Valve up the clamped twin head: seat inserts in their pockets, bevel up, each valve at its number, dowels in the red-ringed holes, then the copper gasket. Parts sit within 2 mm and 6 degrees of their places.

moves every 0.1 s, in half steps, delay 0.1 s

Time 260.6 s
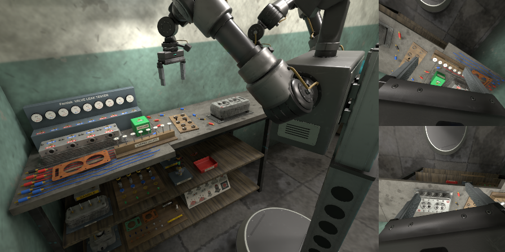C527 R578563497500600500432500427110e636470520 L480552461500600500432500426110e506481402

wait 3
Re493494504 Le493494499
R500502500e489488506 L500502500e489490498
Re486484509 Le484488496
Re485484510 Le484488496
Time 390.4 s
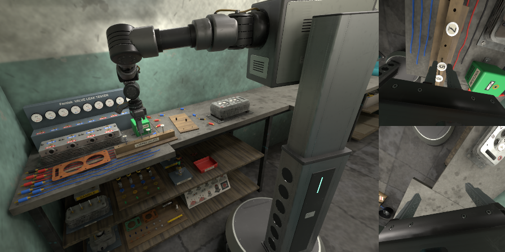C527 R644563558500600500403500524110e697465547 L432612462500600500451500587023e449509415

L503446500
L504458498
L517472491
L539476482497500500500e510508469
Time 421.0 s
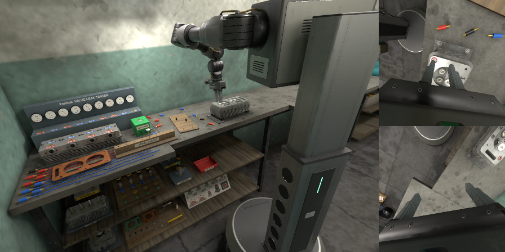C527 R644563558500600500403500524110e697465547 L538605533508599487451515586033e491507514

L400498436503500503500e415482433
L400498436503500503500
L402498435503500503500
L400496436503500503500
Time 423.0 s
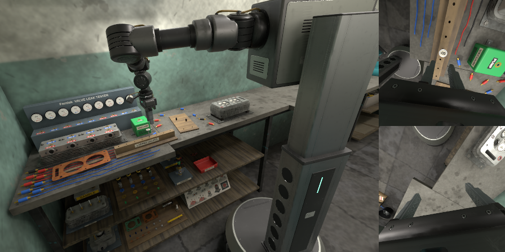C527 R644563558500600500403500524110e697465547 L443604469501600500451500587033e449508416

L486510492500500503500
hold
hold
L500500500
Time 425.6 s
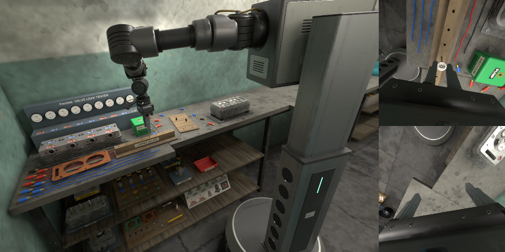C527 R644563558500600500403500524110e697465547 L440609467500600500450500587023e449509416

L501458501
L513474510
L532478525
L555478538499500499500
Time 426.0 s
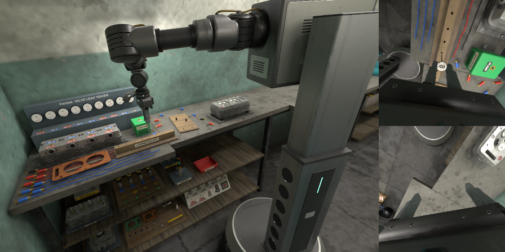C527 R644563558500600500403500524110e697465547 L442601469500600500450500587023e449508413

L577478553497500497500
L591480561
L597484566494500497500
L597488566493500496500
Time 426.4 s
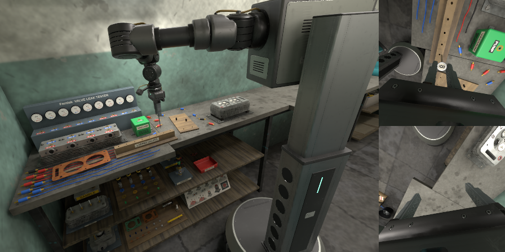C527 R644563558500600500403500524110e697465547 L457597479500600499450501587023e448507423

L598488568e503482610
L598488565496500496500e509480610
L597488566
L597490566497502497500
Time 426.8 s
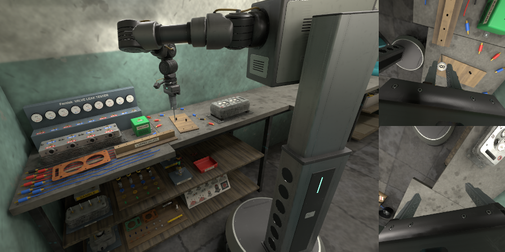C527 R644563558500600500403500524110e697464547 L476595493503600495450506586023e448504445

L597488566496502496500e530486614
L598488565496500496500e543474618
L597488566e554472617
L597488566497500497500
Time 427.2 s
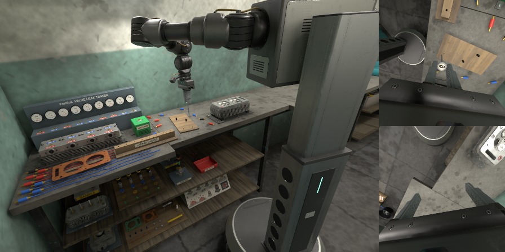C527 R644563558500600500403500524110e697465547 L495593506504600492451509586023e454500468

L598486568496500496500
L597488566
L595490565497500497500
L597490566497500497500e578492587
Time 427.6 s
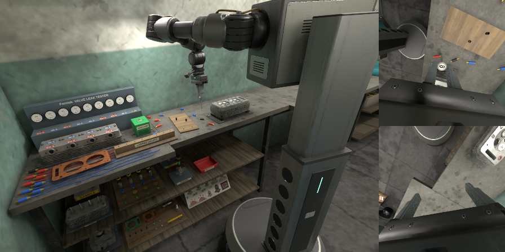C527 R644563558500600500403500524110e697465547 L514591520506599490451512586023e466498489

L597488566497500497500e585486582
L595488565497500497500e593474576
L598488565497500497500e594476569
L597488566497500497500
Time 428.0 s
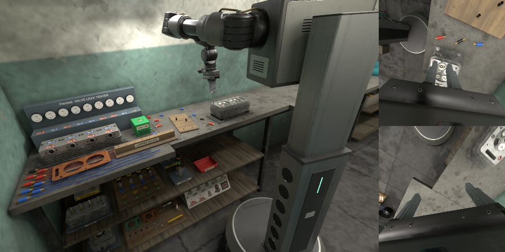C527 R644563558500600500403500524110e697465547 L533589534507599487451515586023e482495506

L595488565497500497500
L595490565496500499500
L597490566496502499500
L598494565497502497500
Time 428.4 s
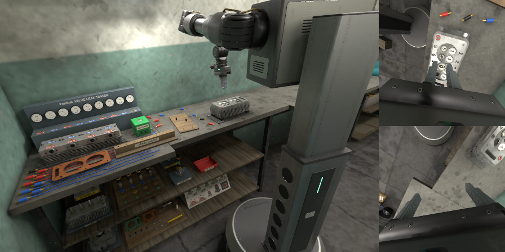C527 R644563558500600500403500524110e697465547 L552586547509598484451518585023e502494519

L597504561497500497500
L582516550
L560528532
L534530516e544516509
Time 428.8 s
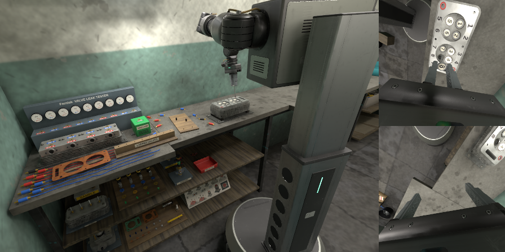C527 R644563558500600500403500524110e697465547 L570588559510598481452521585023e524497526

L514524505
L501514501
hold
hold
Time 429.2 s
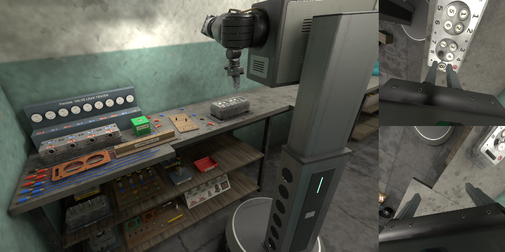C527 R644563558500600500403500524110e697465547 L573592560510598482452521585023e531500528

hold
L501510496
L503520491
L504534490
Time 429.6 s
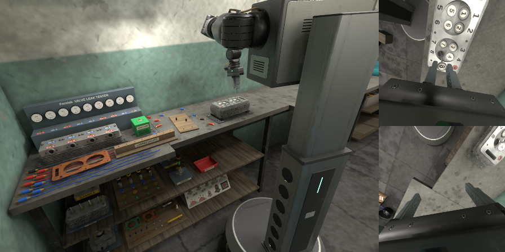C527 R644563558500600500403500524110e697465547 L573594559510598482452521585023e530500528

L504538490
L504532493
L504522493
L503514497
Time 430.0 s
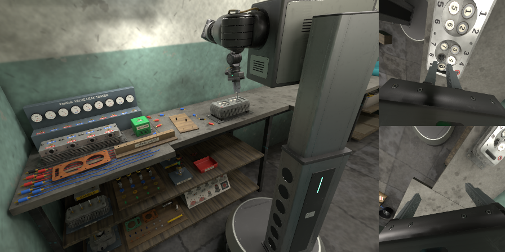C527 R644563558500600500403500524110e697465547 L574600558510598482452521585023e531505528

L503512497
hold
hold
L499500499
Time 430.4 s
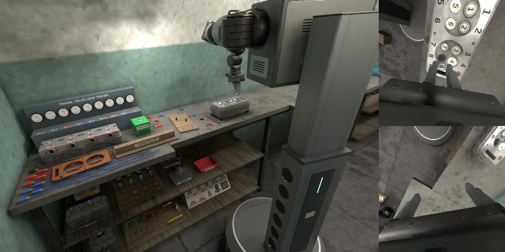C527 R644563558500600500403500524110e697465547 L575602557510598482452521585023e531507528

hold
hold
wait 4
L501510496
L503524494
